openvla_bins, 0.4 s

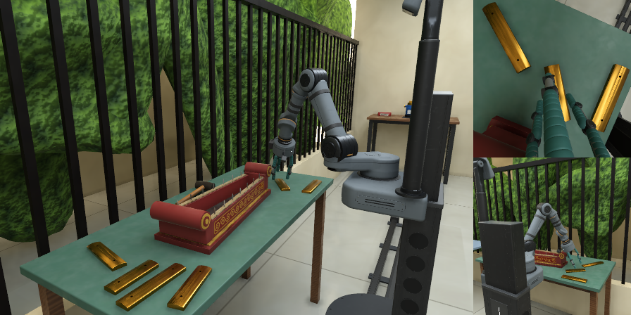R 214 84 1629, -4 80 59, 80 -33 50, 65. Base. Camera 526, -1 -97 -24

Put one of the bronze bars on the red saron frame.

136 145 135 128 131 129 130 128 128 128
